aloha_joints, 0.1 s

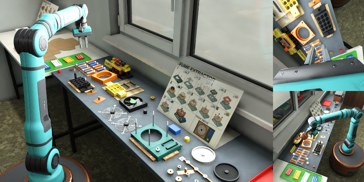R joints -58 6 88 0 86 -34, 408 563 243, 0 -1 -100, -100 -4 0, 23. Base. Camera 180 -1197 894, 27 83 -49, 95 -32 -2
[-1.020, 0.108, 1.540, -0.005, 1.495, -0.586, 0.20, 0.000, 0.000, 0.000]

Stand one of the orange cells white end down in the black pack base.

[-1.023, 0.162, 1.525, 0.002, 1.451, -1.107, 0.20, 0.000, 0.000, 0.000]
